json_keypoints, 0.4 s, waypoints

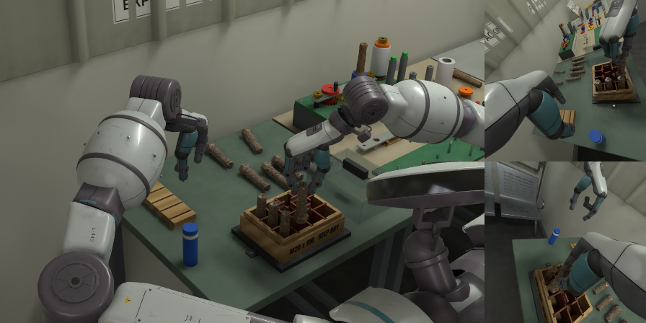R 605 -112 193, -3 5 -100, 70 71 2, 8, tips 21 37 153, 24 75 155, 9 56 78. L 758 96 253, 0 0 -100, -49 87 0, 34, tips 21 -20 153, 21 -95 155, 9 -54 93. Base. Camera -321 857 1126, 64 -54 -55, -63 -78 3
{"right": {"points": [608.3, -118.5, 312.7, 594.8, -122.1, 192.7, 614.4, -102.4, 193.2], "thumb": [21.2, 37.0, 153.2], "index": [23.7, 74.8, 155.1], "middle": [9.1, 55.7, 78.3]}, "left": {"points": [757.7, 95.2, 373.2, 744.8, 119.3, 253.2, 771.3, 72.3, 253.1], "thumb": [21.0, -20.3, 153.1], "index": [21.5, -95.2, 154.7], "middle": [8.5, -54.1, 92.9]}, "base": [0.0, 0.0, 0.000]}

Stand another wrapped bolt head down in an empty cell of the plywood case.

{"right": {"points": [608.1, -116.8, 292.5, 597.6, -117.5, 172.6, 611.7, -103.3, 172.9], "thumb": [23.1, 55.3, 147.9], "index": [26.7, 56.1, 148.8], "middle": [9.0, 54.9, 78.7]}, "left": {"points": [757.5, 95.2, 373.4, 744.6, 119.3, 253.4, 771.0, 72.3, 253.3], "thumb": [21.2, -19.9, 153.1], "index": [21.1, -94.5, 154.7], "middle": [8.5, -54.2, 92.8]}, "base": [0.0, 0.1, 0.000]}
